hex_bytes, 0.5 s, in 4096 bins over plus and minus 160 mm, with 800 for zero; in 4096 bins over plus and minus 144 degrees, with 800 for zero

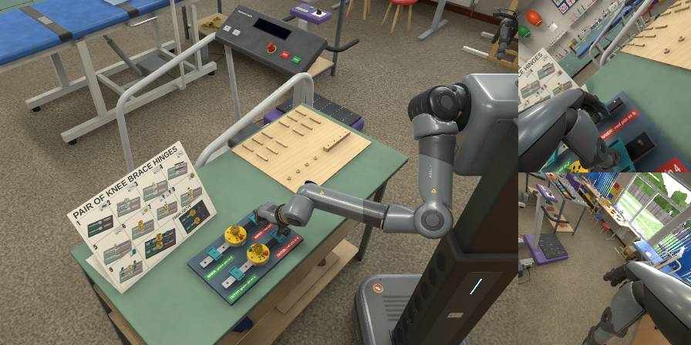R 826 668 1303, 0 100 0, 34 0 94, 96, tips 17 -13 122, 29 106 123, 6 107 125, -18 107 121. L 40 1072 849, -7 100 5, 70 8 -71, 62, tips 17 -7 123, 27 -85 124, 6 -86 125, -13 -40 67. Base. Camera 1142, 0 70 72, 100 0 0

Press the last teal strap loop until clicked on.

8047FE7FF8008008000008008008008008008008008008008008008007F77DC6FA8008008005EB800800800800800800800800800800800800800800800
